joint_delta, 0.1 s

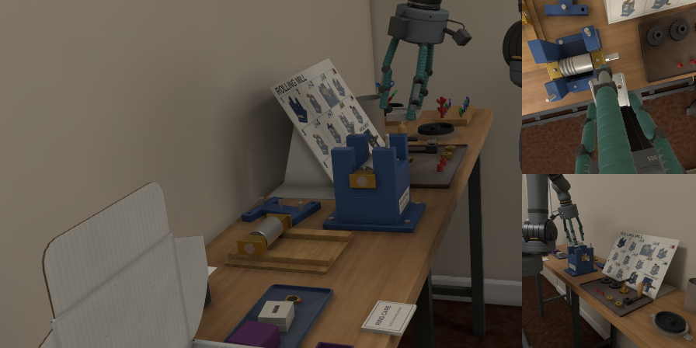R joints 59 -106 -2 121 -29 61 7, 382 42 220, 24 0 -97, 48 -87 12, 68. Torso joints 743. Base. Camera 82 1393 511, 41 -87 -28, -91 -39 -12

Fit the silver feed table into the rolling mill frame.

R452480545467488499575491
